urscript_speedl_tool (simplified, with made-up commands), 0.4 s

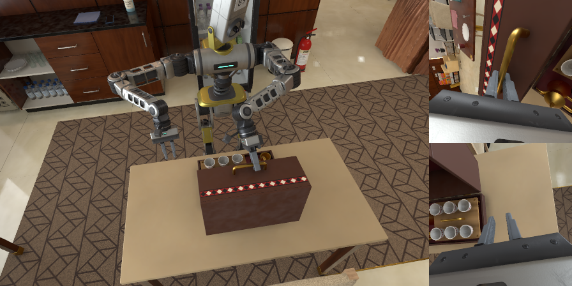R -231 846 641, 12 87 -47, -97 0 -24, 24. L 121 771 518, 24 71 -66, -10 70 71, 12. Base. Camera 1105, -4 77 64, 100 5 0

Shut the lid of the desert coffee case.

right: speedl(in_tool([0.000, 0.000, 0.000, 0.00, 0.00, 0.00]), a=5)
right: rq_move(198)
left: speedl(in_tool([-0.019, 0.182, -0.131, -0.06, 0.01, 0.01]), a=5)
left: rq_move(240)
set_base([0.000, 0.000, 0.000])
